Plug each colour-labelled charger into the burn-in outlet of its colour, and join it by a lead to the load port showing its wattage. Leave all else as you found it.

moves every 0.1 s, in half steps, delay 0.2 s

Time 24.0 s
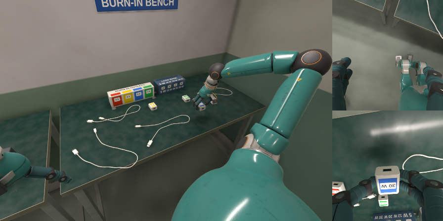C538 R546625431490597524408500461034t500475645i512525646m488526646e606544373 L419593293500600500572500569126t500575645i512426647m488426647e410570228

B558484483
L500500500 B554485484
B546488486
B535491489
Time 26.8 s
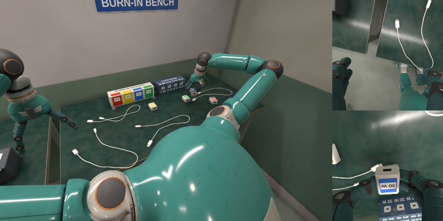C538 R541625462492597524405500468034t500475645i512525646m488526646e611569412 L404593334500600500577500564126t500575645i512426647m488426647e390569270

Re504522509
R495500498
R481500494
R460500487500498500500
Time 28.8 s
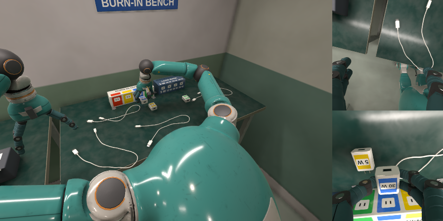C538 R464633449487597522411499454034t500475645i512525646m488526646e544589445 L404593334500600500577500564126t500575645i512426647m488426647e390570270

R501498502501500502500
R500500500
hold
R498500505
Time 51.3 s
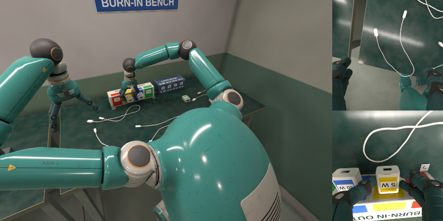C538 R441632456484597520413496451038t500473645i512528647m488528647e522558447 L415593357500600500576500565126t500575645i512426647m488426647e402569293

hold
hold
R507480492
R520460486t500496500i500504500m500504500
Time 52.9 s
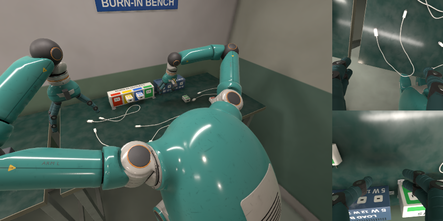C538 R506628465486596523411498455054t500464645i512535647m488535647e591568459 L415593357500600500576500565126t500575645i512426647m488426647e402570293

R601510523503504496500
R571506516
R534504510
R511502504
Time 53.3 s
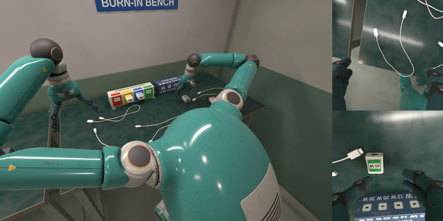C538 R530630470488596523410499456054t500464645i512535647m488535647e612578451 L416593357500600500576500565126t500575645i512426647m488426647e402570293

hold
hold
hold
R503516501500504500500
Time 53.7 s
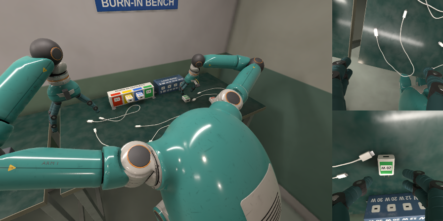C538 R533631471489597523410500456054t500464645i512535647m488535647e613579450 L415593357500600500576500565126t500575645i512426647m488426647e402570293

R503534501500506500500
R503546501498506501500
R500546500
R500542500500502500500
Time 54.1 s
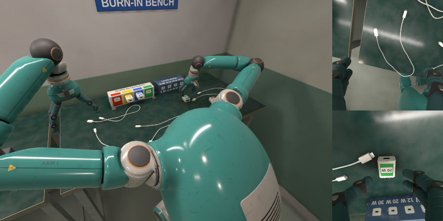C538 R533636471489597524409500459054t500464645i512535647m488535647e613579450 L415593357500600500576500565126t500575645i512426647m488426647e402570293

R500532500
R500518500
hold
hold
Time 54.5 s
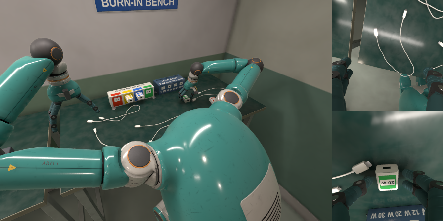C538 R533644471490597524408500460054t500464645i512535647m488535647e613579450 L415593357500600500576500565126t500575645i512426647m488426647e402570293

hold
Rt500505500i500495500m500495500
hold
Rt500505500i500495500m500495500
Rt500505500i500495500m500494500
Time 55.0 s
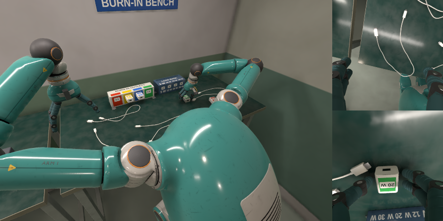C538 R533644471490597524408500460048t500467645i512532647m488532647e613579450 L415593357500600500576500565126t500575645i512426647m488426647e402570293

Rt500505500i500495500m500494500
Rt500505500i500495500m500494500
Rt500505500i500495500m500494500
Rt500504499i500497499m500496499
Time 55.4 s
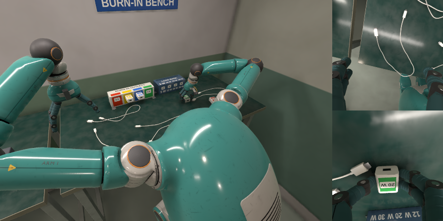C538 R533644471490597524408500460037t500472646i512526647m488526647e613579450 L415593357500600500576500565126t500575645i512426647m488426647e402570293

Rt500513496i500490497m500490497
Rt500522492i500483495m500483494
R500492500t500525490i500481494m500481493
R500476500t500525490m500480493
R489450496i500481494
R470420490500498500500
R439422481500496500500
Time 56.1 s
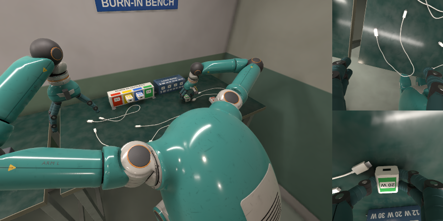C538 R534642471490597524408500460034t500474645i512525646m488525647e613579450 L415593357500600500576500565126t500575645i512426647m488426647e402570293

R408450472498494501500
R388480464498494501500e393454545
R383496462499494503500e384454536
R383500462499494503500
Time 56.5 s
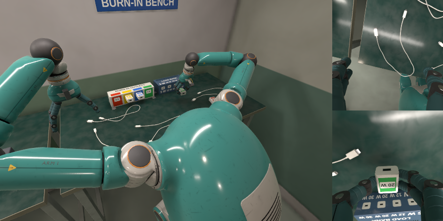C538 R518627467489597523410499457033t500474645i512525646m488525647e596571458 L415593357500600500576500565126t500575645i512426647m488426647e402570293

R384502464498494501500
R385508479498494501500e383470507
R386518503499494503500e393478500
R409522523e420496500
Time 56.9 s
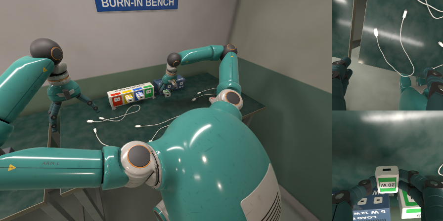C538 R493627459488597522411499454033t500474645i512525646m488525647e569564463 L415593357500600500576500565126t500575645i512426647m488426647e402570293

R447524533499498503500
R478516529
hold
R500500504
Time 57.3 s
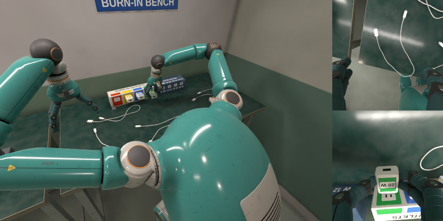C538 R477632464486597521412498452033t500474645i512525646m488525647e557564463 L415593357500600500576500565126t500575645i512426647m488426647e402570293

hold
hold
R498502505500498500500
R495504512
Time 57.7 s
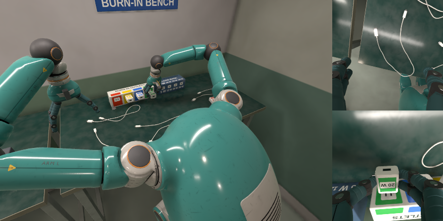C538 R476632465485597522413498452033t500474645i512525646m488525647e557564463 L415593357500600500576500565126t500575645i512426647m488426647e402570293

R493504513500498500500
R495502512500498500500
R496502509
R496500509
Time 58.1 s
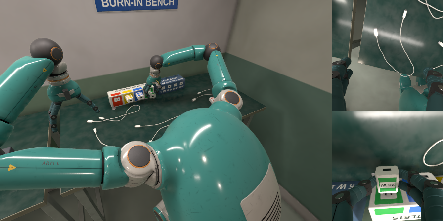C538 R475633468485597521413498450033t500474645i512525646m488525647e557565463 L415593357500600500576500565126t500575645i512426647m488426647e402570293

R494500510
R494500510
R496500506
hold
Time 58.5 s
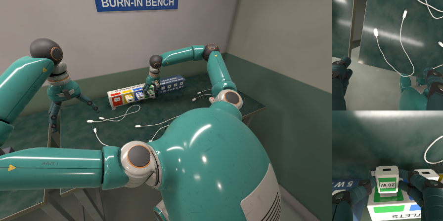C538 R474633470485597521413498450033t500474645i512525646m488525647e556566463 L415593357500600500576500565126t500575645i512426647m488426647e402570293

hold
R496500509
R492500515
R491500518
R491500518
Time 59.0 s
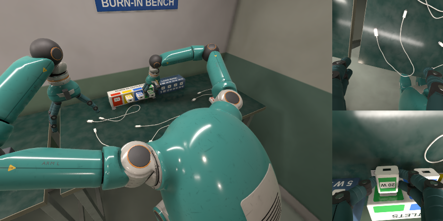C538 R474633471485597521413498450033t500474645i512525646m488525647e555566464 L415593357500600500576500565126t500575645i512426647m488426647e402570293

R488500521501500502500
R487500524
R488500521
hold
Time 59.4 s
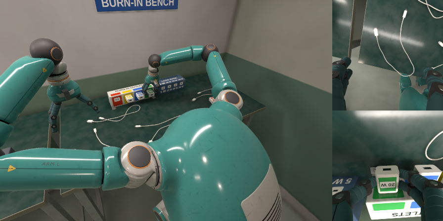C538 R473633472486597520413498450033t500474645i512525646m488525647e554567464 L416593357500600500576500565126t500575645i512426647m488426647e402570293

R495498512
R500498504
R499498503
hold
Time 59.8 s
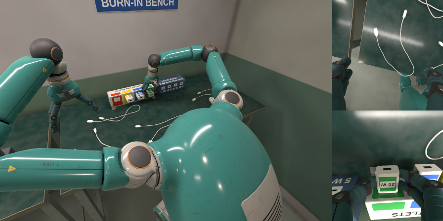C538 R473633472486597520413498450033t500474645i512525647m488524646e554567464 L416593357500600500576500565126t500575645i512426647m488426647e402570293

hold
R501498502
R502500499t500518494i500485496m500485496
Rt500506499i500495499m500495499
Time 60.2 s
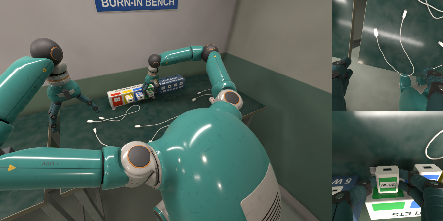C538 R473633472485597521413497450033t500474645i512525647m488525647e555567464 L415593357500600500576500565126t500575645i512426647m488426647e402570293

R500498500t500499500i500501500m500501500
Rt500498500i500502500m500502500
Rt500497500i500503500m500503500
Rt500496500i500504500m500503500
Rt500496500i500504500m500504500
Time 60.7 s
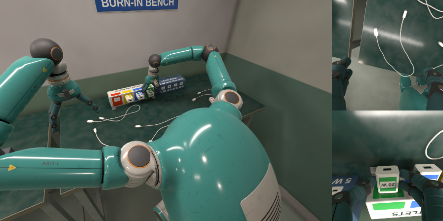C538 R473633472485597521413497450039t500472645i512528647m488528647e555567464 L415593357500600500576500565126t500575645i512426647m488426647e402570293

hold
R500498500
R505482493
R516462487t500496501i500504500m500504500
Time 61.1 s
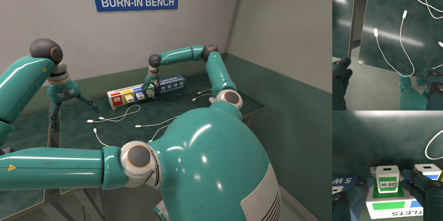C538 R473633472485597521413497450046t500468645i512532647m488531647e555567464 L415593357500600500576500565126t500575645i512426647m488426647e402570293

R552450488500502500500e549474491
R589450494502506499500t500497500
R613470506502508499500
R621496518501508497500
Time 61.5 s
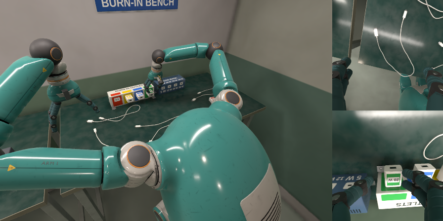C538 R483623470485596522413497452053t500464646i512535647m488534647e566562462 L415593357500600500576500565126t500575645i512426647m488426647e402569293

R624510525499508498500
R625510527499508498500
R625510527501508497500
R624510525501508497500
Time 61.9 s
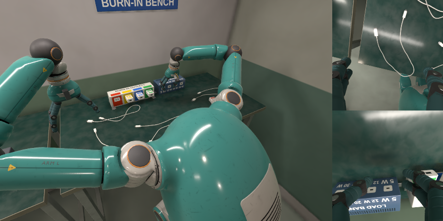C538 R510624474487597522410498457054t500464645i512535647m488535647e592569459 L415593357500600500576500565126t500575645i512426647m488426647e402570293

R624510525501510497500
R624510525501510497500
R624510525501510497500
R625510527502508499500
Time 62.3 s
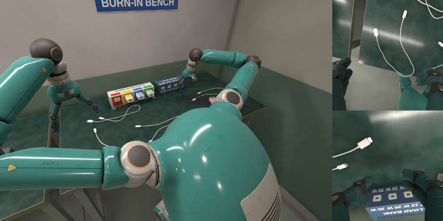C538 R536626479489597523407498463054t500464645i512535647m488535647e615579449 L415593357500600500576500565126t500575645i512426647m488426647e402570293

R625510527501508497500e573550426
R624510525503510496500e558548429
R623510526501510497500e551540428
R620508525501508497500e540534433
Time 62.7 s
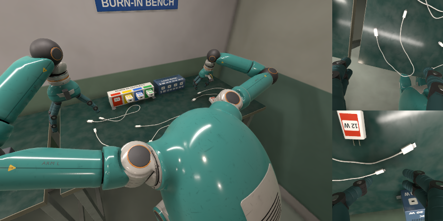C538 R563629484491597524405499468054t500464645i512535647m488535647e631589433 L415593357500600500576500565126t500575645i512426647m488426647e402570293

R597506519501508497500e528524448
R564504513e515514468
R533502508
hold
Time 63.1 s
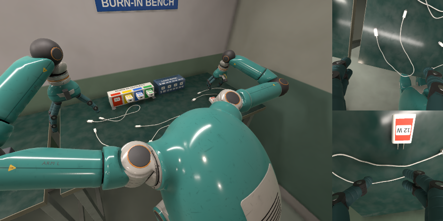C538 R584631488492597525404499473054t500464645i512535647m488535647e637595421 L415593357500600500576500565126t500575645i512426647m488426647e402570293

hold
hold
hold
hold
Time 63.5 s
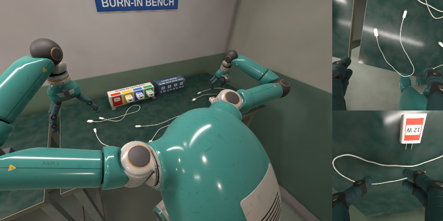C538 R586631488493597525404500473054t500464645i512535647m488535647e638595421 L415593357500600500576500565126t500575645i512426647m488426647e402570293

B497505500
B492513501
B486521501
B482527502
B481529502
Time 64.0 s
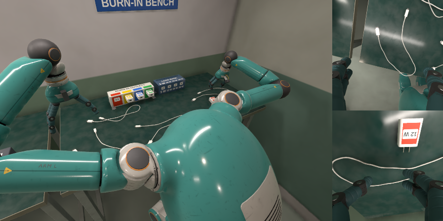C538 R584631485493597524404500473054t500464645i512535647m488535647e637595418 L414593354500600499576500565126t500575645i512426647m488426647e401570290

B482528502
B485524501
R501502502 B489518501
B494509501
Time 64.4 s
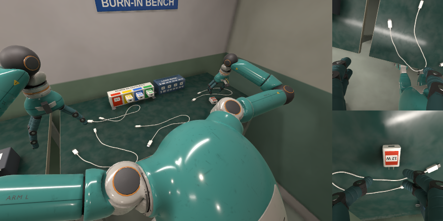C538 R579630469493597525404500472054t500464645i512535647m488535647e631595403 L410593337500600500576500565126t500575645i512426647m488426647e397570273

hold
hold
hold
hold
